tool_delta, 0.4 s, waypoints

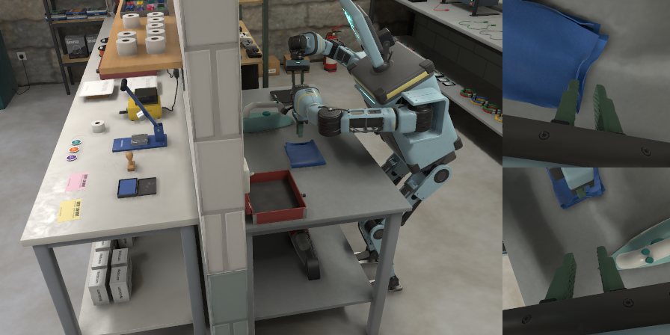R 211 845 2081, -1 86 -50, -100 0 1, 28. L 208 1008 1891, 1 100 0, -17 0 98, 20. Base. Camera 1074, -1 53 85, 100 2 0

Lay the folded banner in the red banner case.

R501500500 L492418470498500500510
